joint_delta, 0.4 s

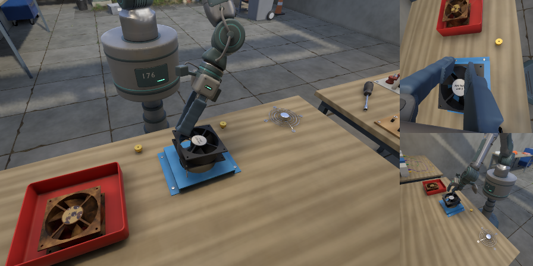R joints -13 45 102 -60 46 -8, 630 -24 135, 22 -59 -78, -89 21 -41, 26. Torso joints 254. Camera 1027 -148 503, -67 30 -68, 40 92 1

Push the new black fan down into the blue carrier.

R578539337824534294500
